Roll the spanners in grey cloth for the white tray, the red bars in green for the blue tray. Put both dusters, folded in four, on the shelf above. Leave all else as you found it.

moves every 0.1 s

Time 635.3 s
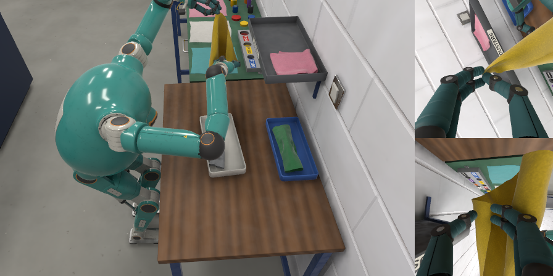C548 R523701544526538589404517521023t500479646i512520646m488519646e501694419 L508647552591531473486586549000t500506644i512493646m488496645e446673628

hold
R500500500
hold
hold
hold
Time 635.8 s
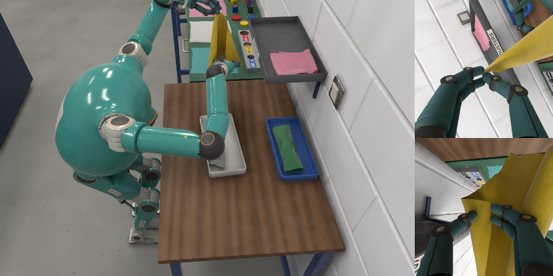C548 R523701544526538589404517521023t500479646i512520646m488519646e501694419 L508647552591531473486586549000t500506644i512493646m488496645e446673628

hold
hold
hold
hold
hold
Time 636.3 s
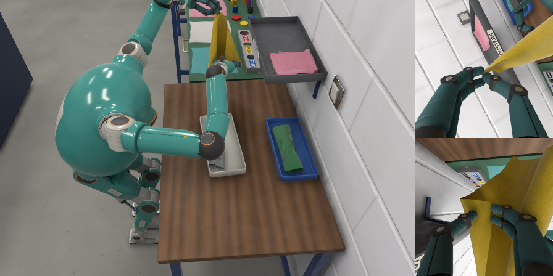C548 R523701544526538589404517521023t500479646i512520646m488519646e501694419 L508647552591531473486586549000t500506644i512493646m488496645e446673628

hold
hold
hold
hold
hold
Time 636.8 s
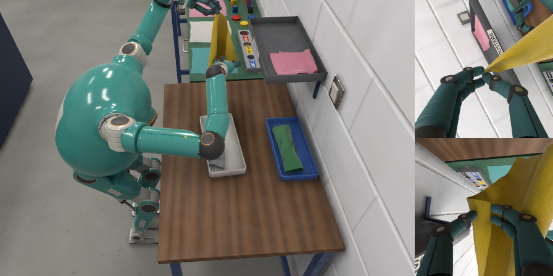C548 R523701544526538589404517521023t500479646i512520646m488519646e501694419 L508647552591531473486586549000t500506644i512493646m488496645e446673628

hold
hold
hold
hold
hold
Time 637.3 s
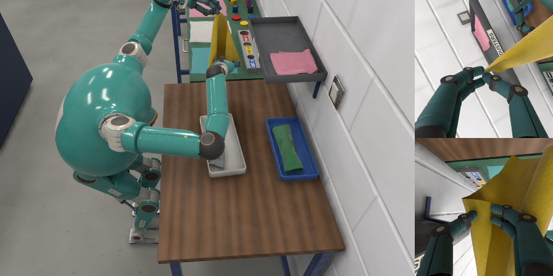C548 R523701544526538589404517521023t500479646i512520646m488519646e501694419 L508647552591531473486586549000t500506644i512493646m488496645e446673628

hold
hold
hold
hold
hold
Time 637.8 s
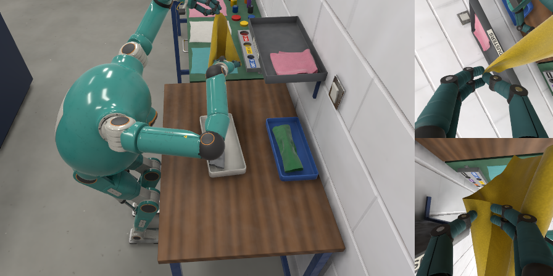C548 R523701544526538589404517521023t500479646i512520646m488519646e501694419 L508647552591531473486586549000t500506644i512493646m488496645e446673628

hold
hold
hold
hold
hold
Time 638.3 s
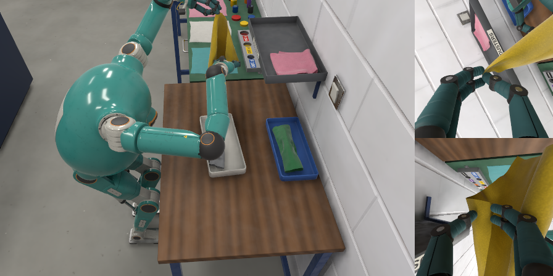C548 R523701544526538589404517521023t500479646i512520646m488519646e501694419 L508647552591531473486586549000t500506644i512493646m488496645e446673628

hold
hold
hold
hold
hold
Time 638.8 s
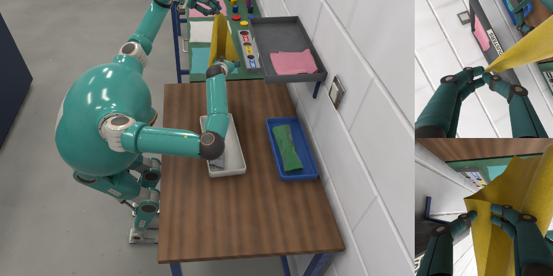C548 R523701544526538589404517521023t500479646i512520646m488519646e501694419 L508647552591531473486586549000t500506644i512493646m488496645e446673628

hold
hold
hold
hold
R499499497m500501500
R497497494t500498500i500501500m500502500
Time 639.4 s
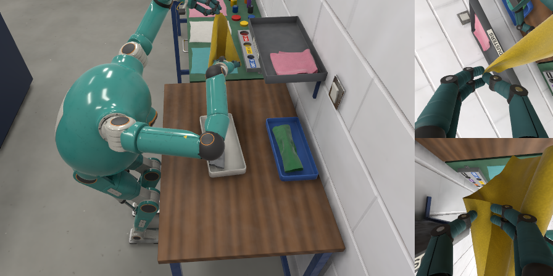C548 R522701543526538589404517521023t500479646i512520646m488519646e501694419 L508647552591531473486586549000t500506644i512493646m488496645e446673628

R496497492
R495497493t500497500i500503500m500503500
R494498494
R494498496m500502500
R496499498
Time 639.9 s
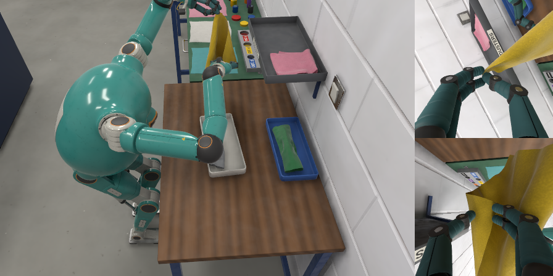C548 R519700540526538589404517521029t500476646i512522646m488522647e500693416 L508647552591531473486586549000t500506644i512493646m488496645e446673628

hold
R500500500
hold
hold
hold
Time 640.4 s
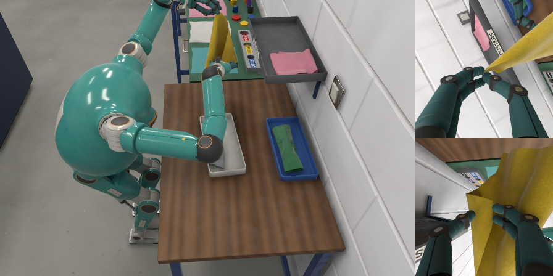C548 R519700540526538589404517521029t500476646i512523646m488523647e500693416 L508647552591531473486586549000t500506644i512493646m488496645e446673628

hold
hold
hold
hold
hold
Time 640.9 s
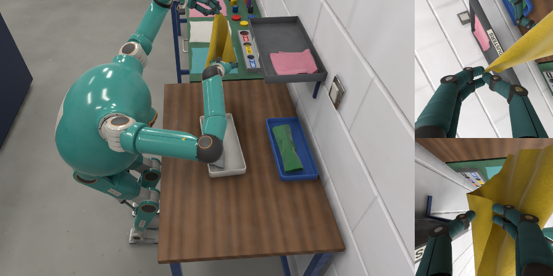C548 R519700540526538589404517521029t500476646i512523646m488523647e500693416 L508647552591531473486586549000t500506644i512493646m488496645e446673628

hold
hold
hold
hold
hold
hold
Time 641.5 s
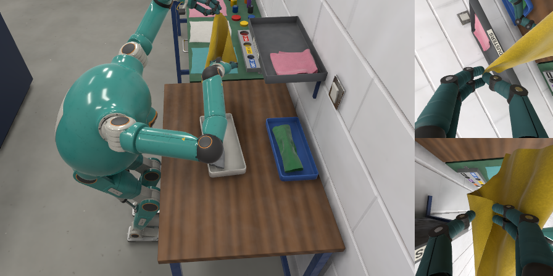C548 R519700540526538589404517521029t500476646i512523646m488523647e500693416 L508647552591531473486586549000t500506644i512493646m488496645e446673628

hold
B498502500
B492507500
B484515500
B476523500
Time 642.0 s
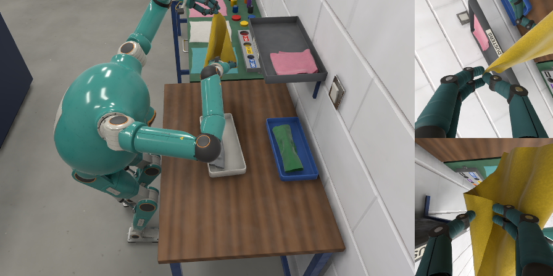C548 R516700542526538589404517521029t500476646i512523646m488523647e496693418 L505647554591531473485586549000t500506644i512493646m488496645e442673631

B470528500
B466531500
B466532500
B468530500
B473525500
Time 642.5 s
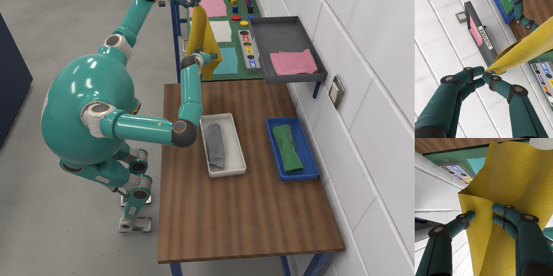C548 R497699558526538589404517521029t500476646i512523646m488523647e478693433 L486647570591530473486586549000t500506644i512493646m488496645e424673646

B480519500
B488511500
hold
hold
B500500500
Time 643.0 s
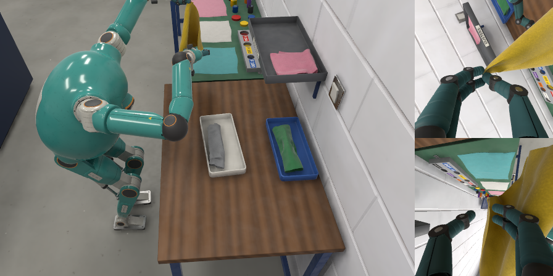C548 R491699563527538588404518521029t500476646i512523646m488523647e472693438 L479647575591530473486586549000t500506644i512493646m488496645e417673651

hold
hold
hold
hold
hold
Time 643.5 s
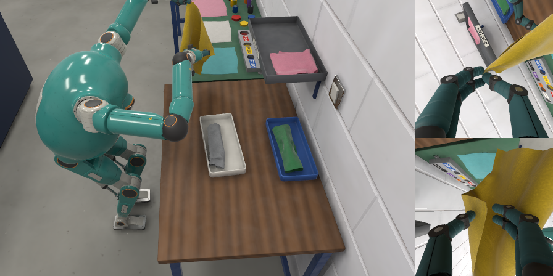C548 R491700563526538589404517521029t500476646i512523646m488523647e472693438 L480647575591531473486586549000t500506644i512493646m488496645e417673651

hold
hold
hold
hold
hold
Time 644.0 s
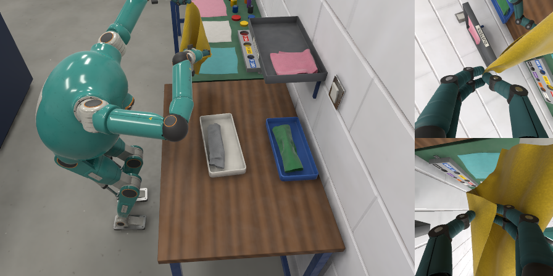C548 R491700563526538589404517521029t500476646i512523646m488523647e472693438 L480647575591531473486586549000t500506644i512493646m488496645e417673651

hold
hold
hold
hold
hold
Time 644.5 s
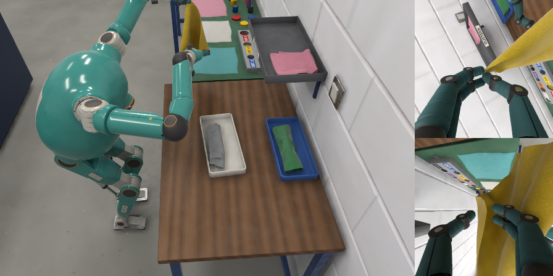C548 R491700563526538589404517521029t500476646i512523646m488523647e472693438 L480647575591531473486586549000t500506644i512493646m488496645e417673651

hold
hold
hold
hold
hold
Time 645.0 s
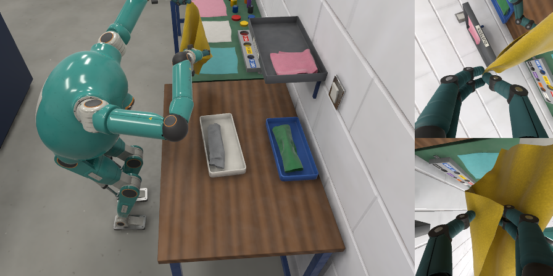C548 R491700563526538589404517521029t500476646i512523646m488523647e472693438 L480647575591531473486586549000t500506644i512493646m488496645e417673651

hold
hold
hold
hold
hold
